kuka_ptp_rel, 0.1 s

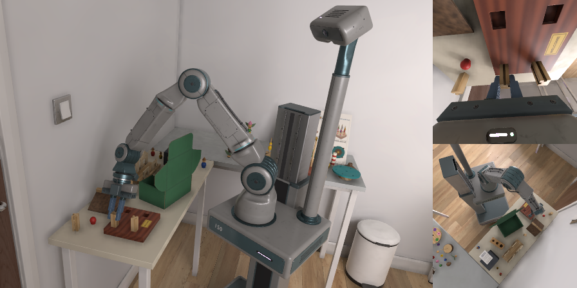R joints 66 37 14 111 34 34 -113, 420 -341 62, 40 22 -89, -49 87 0, 19. Torso joints 483. Base. Camera 953 546 758, -71 -60 -37, -67 74 9

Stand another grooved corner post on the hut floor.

GRIP(0.0)
